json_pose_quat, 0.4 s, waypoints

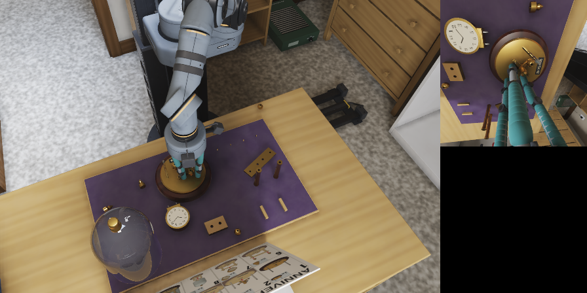R 510 -157 64, -1 0 -100, -72 -69 0, 31. Base. Camera 1005 -293 975, -49 23 -84, 41 91 0
{"arm": {"position": [0.510, -0.157, 0.064], "rotation": [0.000, -0.920, 0.391, 0.006], "gripper": 0.031}, "base": [0.000, 0.000, 0.000]}

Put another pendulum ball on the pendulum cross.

{"arm": {"position": [0.520, -0.155, 0.117]}}
